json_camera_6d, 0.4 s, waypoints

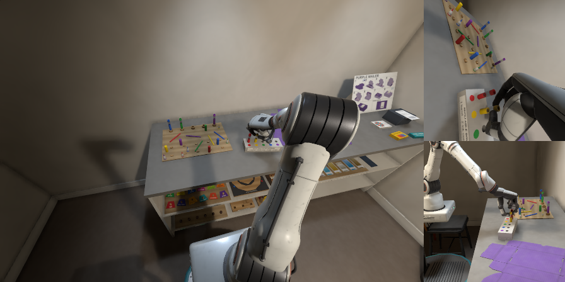R 277 -30 942, 21 47 86, -71 -53 47, 4, tips 24 47 154, 26 80 157, 9 64 89, -15 61 79, -32 60 72. Base. Camera 1519, 0 -72 -69
{"arm": {"position": [0.277, -0.030, 0.942], "rotation": [-0.676, 0.701, -0.225, -0.707, -0.532, 0.466], "gripper": 0.004, "thumb": [0.024, 0.047, 0.154], "index": [0.026, 0.080, 0.157], "middle": [0.009, 0.064, 0.089], "ring": [-0.015, 0.061, 0.079], "little": [-0.032, 0.060, 0.072]}, "base": [0.000, 0.000, 0.000]}

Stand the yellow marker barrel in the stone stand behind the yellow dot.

{"arm": {"position": [0.276, -0.030, 0.943], "rotation": [-0.677, 0.701, -0.225, -0.706, -0.533, 0.466], "gripper": 0.016, "thumb": [0.024, 0.038, 0.154], "index": [0.025, 0.093, 0.156], "middle": [0.009, 0.063, 0.097], "ring": [-0.015, 0.060, 0.081], "little": [-0.032, 0.059, 0.074]}, "base": [0.000, 0.000, 0.000]}
